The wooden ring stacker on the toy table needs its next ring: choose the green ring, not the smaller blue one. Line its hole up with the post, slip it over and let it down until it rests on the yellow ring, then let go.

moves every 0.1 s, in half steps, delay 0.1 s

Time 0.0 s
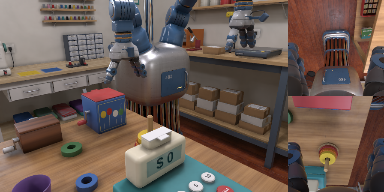C518 R480543435500600500578500562115t500428616i515570617m485570617e465424476 L586520451500600500422500437115t500572616i515429617m485429617e576436522

hold
R492504496500502500500t500505500i500494500m500494500
R481510488500506500500t500511500i500488500m500488500
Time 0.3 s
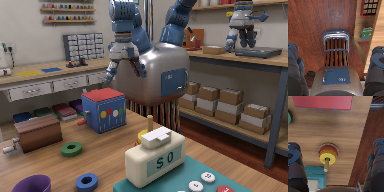C518 R480543435500600500578500562115t500429616i515569618m485569618e465424475 L586520451500600500422500437115t500572616i515429617m485429617e576436522

R464518477500512500500t500508502i500498501m500498501
R448528465500518500500t500510503i500494502m500494502
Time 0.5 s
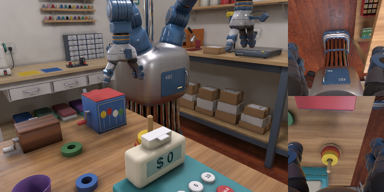C518 R476545433500600501581500559104t500436617i515562618m485562618e464426473 L586520451500600500422500437115t500572616i515429617m485429617e576436522

R433536456500522500500t500501499i500498499m500498499
R426540452500524500500i500498499m500498499
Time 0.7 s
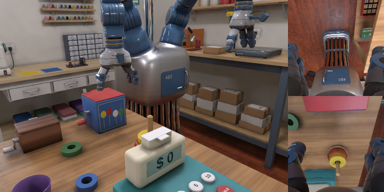C518 R469549428500600501586500552100t500439618i515562619m485562619e463430469 L586520451500600500422500437115t500572616i515429617m485429617e576436522

R423540451498526501500i500500498m500500498
R425540450498526501500t500501499i500498499m500498499
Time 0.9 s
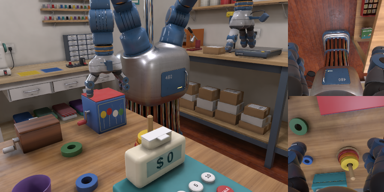C518 R461554422500600501590500543100t500438617i515561618m485561618e460435464 L586520451500600500422500437115t500572616i515429617m485429617e576436522

R428542451498524501500t500506501i500495501m500495501
R428546451498524501500t500515502i500488502m500488502
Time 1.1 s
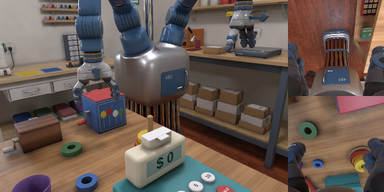C518 R453558416500600500594500534097t500439616i515559618m485559618e457440460 L586520451500600500422500437115t500572616i515429617m485429617e576436522

R428552453500526500500t500501500i500499500m500499500
R432556456500526500500t500505500i500496500m500496500
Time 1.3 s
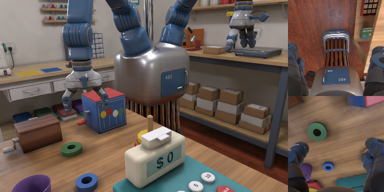C518 R445564411500600501597499525085t500446618i515554619m485554619e454448456 L586520451500600500422500437115t500572616i515429617m485429617e576436522

R440560462498524501500t500493498i500504498m500504498
R451564469498522501500
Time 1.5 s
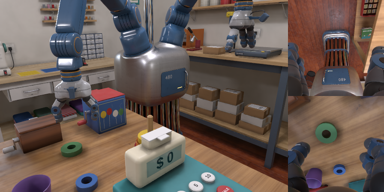C518 R439571406500600501599499515087t500445617i515555618m485555618e451456452 L586520451500600500422500437115t500572616i515429617m485429617e576436522

R467558480498518501500t500495499i500504499m500504499
R484544491498510501500
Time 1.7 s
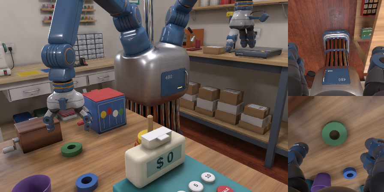C518 R435578403501600501600499508094t500441616i515557617m485557617e449463449 L586520451500600500422500437115t500572616i515429617m485429617e576436522

R496526495
R500510500
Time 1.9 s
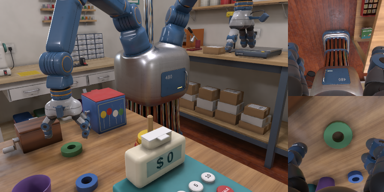C518 R434581403500600500600499507095t500440616i515558617m485558617e448466448 L586520451500600500422500437115t500572616i515429617m485429617e576436522

hold
hold
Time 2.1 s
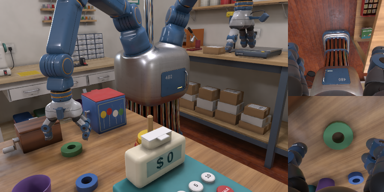C518 R434581403500600500600500507095t500440616i515558617m485558617e448466448 L586520451500600500422500437115t500572616i515429617m485429617e576436522

hold
R501506502t500504500i500495500m500495500
R501514502
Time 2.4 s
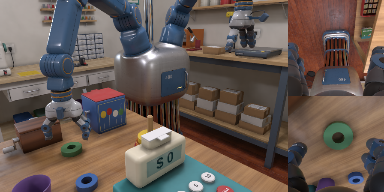C518 R434582403500600500600500507094t500441616i515558617m485558617e448466448 L586520451500600500422500437115t500572616i515429617m485429617e576436522

R501526504501502502500t500504500
R503534503t500504500i500495500m500495500
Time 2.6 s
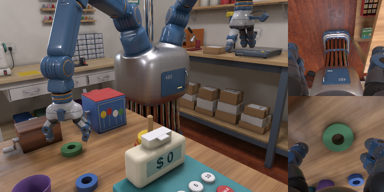C518 R434584403500600500600500506088t500444616i515554617m485554617e449468447 L586520451500600500422500437115t500572616i515429617m485429617e576436522

R503536503t500504500i500495500m500495500
R499534503t500504500
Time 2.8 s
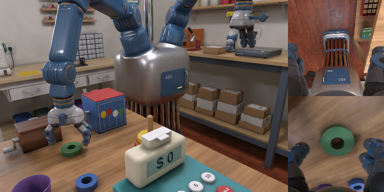C518 R435589404499600500600501506084t500446616i515552617m485552617e449471446 L586520451500600500422500437115t500572616i515429617m485429617e576436522

R499528503t500504500i500497500m500497500
R500520500t500501500i500499500m500499500
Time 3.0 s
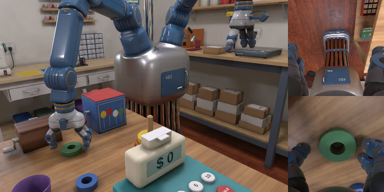C518 R435592404499600500600501506080t500448616i515550617m485550617e449474446 L586520451500600500422500437115t500572616i515429617m485429617e576436522

Rt500503500i500497500m500497500
Rt500501500i500499500m500499500
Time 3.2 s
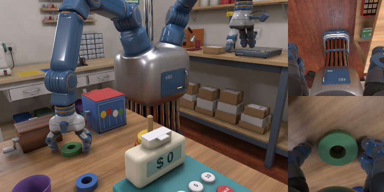C518 R435593404499600500600501506079t500448616i515550617m485550617e449475445 L586520451500600500422500437115t500572616i515429617m485429617e576436522

hold
Ri500501500m500501500
Rt500502500i500497500m500497500
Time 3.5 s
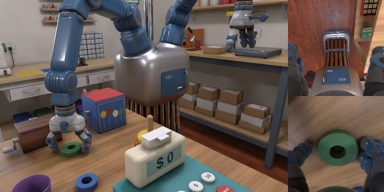C518 R435593404499600500600501506077t500449616i515549617m485549617e449475445 L586520451500600500422500437115t500572616i515429617m485429617e576436522

Rt500508500i500492500m500492500
Rt500512500i500488500m500488500
Rt500512500i500488500m500488500
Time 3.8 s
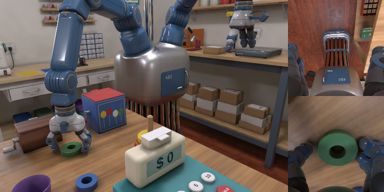C518 R435593404499600500600501506066t500455616i515543617m485544617e449475445 L586520451500600500422500437115t500572616i515429617m485429617e576436522

Ri500492500m500492500
Rt500503499i500498499m500497499
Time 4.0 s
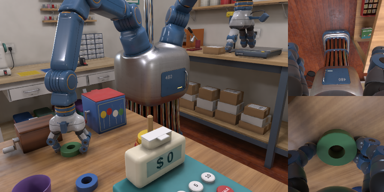C518 R435593404499600500600501506060t500458616i515540618m485540618e449475445 L586520451500600500422500437115t500572616i515429617m485429617e576436522

Rt500510497i500493498m500493498
Rt500516495i500489497m500488497
R500498500
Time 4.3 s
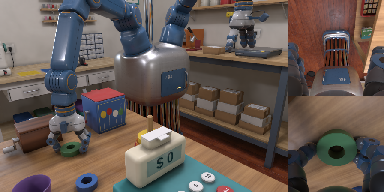C518 R435593404499600500600501506059t500459616i516540617m484540617e449475445 L586520451500600500422500437115t500572616i515429617m485429617e576436522

R500486500t500516496i499486497m501486497
R500468500m502485497
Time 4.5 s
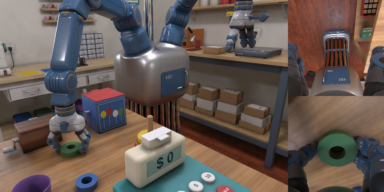C518 R435592404499600500600501506058t500460615i517539617m483540617e449474446 L586520451500600500422500437115t500572616i515429617m485429617e576436522

R504442501m503485497
R509422501
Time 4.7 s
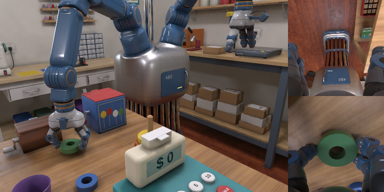C518 R435586403499600500600501506057t500460615i517539617m483540617e449469447 L586520451500600500422500437115t500572616i515429617m485429617e576436522

R517410500
R527408497
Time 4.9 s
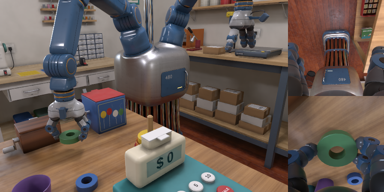C518 R437576403499600500600501506057t500460615i517539617m483540617e450461449 L586520451500600500422500437115t500572616i515429617m485429617e576436522

R539412497i497487498m504486497e533434520
R554420496e539440520
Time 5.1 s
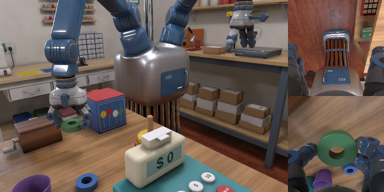C518 R441567403499600500600501506057t500460615i517539617m483540617e454453452 L586520451500600500422500437115t500572616i515429617m485429617e576436522

R569434492e539452516
R581448490i496487497m505486497e542462511
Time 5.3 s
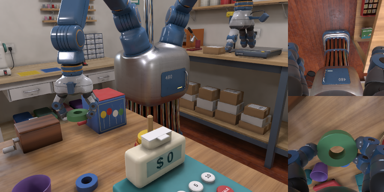C518 R449559403499600500600501506057t500460615i517539617m483540617e458448454 L586520451500600500422500437115t500572616i515429617m485429617e576436522

R588464490e546474505
R594478490501500497500e546486499
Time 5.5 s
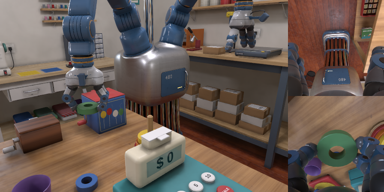C518 R458555402499600500600501506057t500460615i517539617m483540617e463444455 L586520451500600500422500437115t500572616i515429617m485429617e576436522

R598490489
R598496489
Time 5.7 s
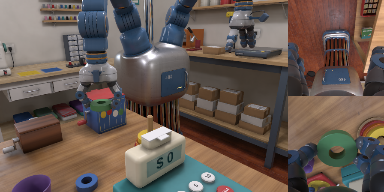C518 R469553400500600500600500506057t500460615i517539617m483540617e468444454 L586520451500600500422500437115t500572616i515429617m485429617e576436522

R598500489
R598502489i495487497m506486497
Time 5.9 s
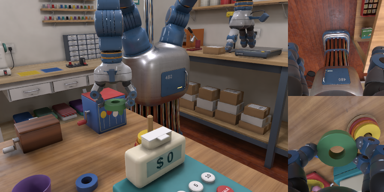C518 R480554399500600500600500506057t500460615i517539617m483540617e474444453 L586520451500600500422500437115t500572616i515429617m485429617e576436522

R592506491
R582508492
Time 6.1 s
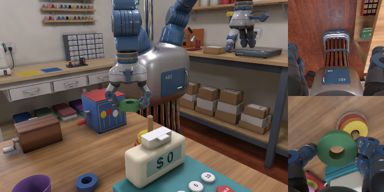C518 R490554399500600501600500506057t500460615i517539617m484540617e480445452 L586520451500600500422500437115t500572616i515429617m485429617e576436522

R559510494
R537512496i494487497
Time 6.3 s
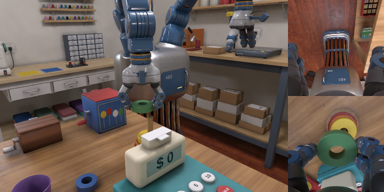C518 R498555398500600501600500506057t500460615i517539617m484540617e484447451 L586520451500600500422500437115t500572616i515429617m485429617e576436522

R516508498
hold
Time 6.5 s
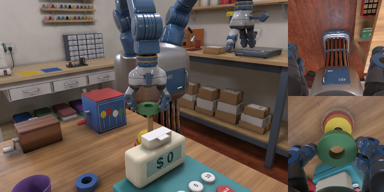C518 R500557397500600501600500506057t500460615i516539617m484540617e485448451 L586520451500600500422500437115t500572616i515429617m485429617e576436522

L499498503
Ri493487496m507485496
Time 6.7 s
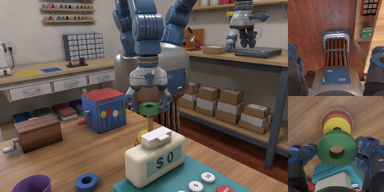C518 R500557398500600500600500506057t500460615i516539617m484540617e485448451 L586520451500600500422500437115t500572616i515429617m485429617e576436522

hold
R500506500
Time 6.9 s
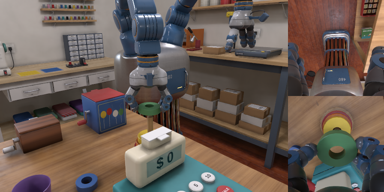C518 R500557398500600500600500506057t500459615i516539617m484540617e485448451 L586520451500600500422500437115t500572616i515429617m485429617e576436522

R501514502
R501522502
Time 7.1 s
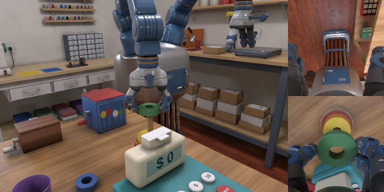C518 R500558398500600501600500506057t500459615i516539617m484540617e485449450 L586520451500600500422500437115t500572616i515429617m485429617e576436522

R500526500
R500530500
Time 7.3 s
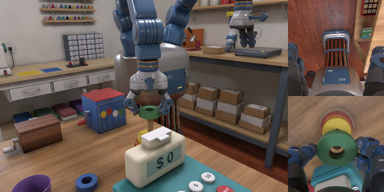C518 R500561398500600501600500506057t500459615i516539617m484540617e486451449 L586520451500600500422500437115t500572616i515429617m485429617e576436522

R500534500
R500534500i492488497m508486497
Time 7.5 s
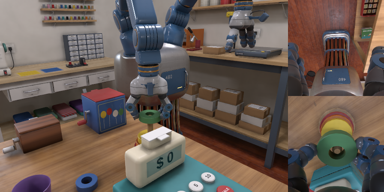C518 R500565398500600501600500506057t500459615i516539617m484540617e486453448 L586520451500600500422500437115t500572616i515429617m485429617e576436522

R501534502
R500532500
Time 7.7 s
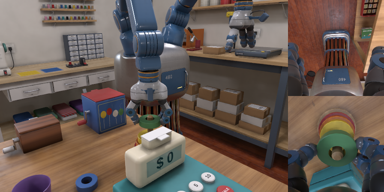C518 R500569398500600501600500506057t500459615i516539617m484540617e487456446 L586520451500600500422500437115t500572616i515429617m485429617e576436522

R500532500
R498526501
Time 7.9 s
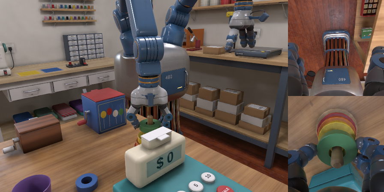C518 R500573398500600501600500506057t500459615i516539617m484540617e487459445 L586520451500600500422500437115t500572616i515429617m485429617e576436522

R498520501m509485496
R500514500
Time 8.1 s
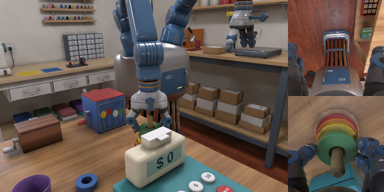C518 R500575398500600501600500506057t500459615i516539617m484540617e487460444 L586520451500600500422500437115t500572616i515429617m485429617e576436522

R501510502
hold
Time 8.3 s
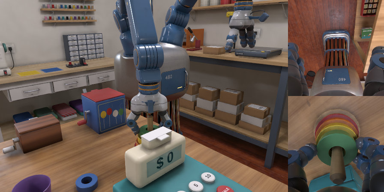C518 R500576398500600500600500506057t500459615i516539617m484540617e487461444 L586520451500600500422500437115t500572616i515429617m485429617e576436522

R498502501i491487496
hold
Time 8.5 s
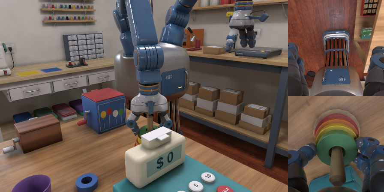C518 R500576398500600500600500506057t500459615i516539617m484540617e487461444 L586520451500600500422500437115t500572616i515429617m485429617e576436522

hold
Rt500512498i496490498m504488498
Rt500504500i498497500m502496500
Rt500499500i500501500m500501500
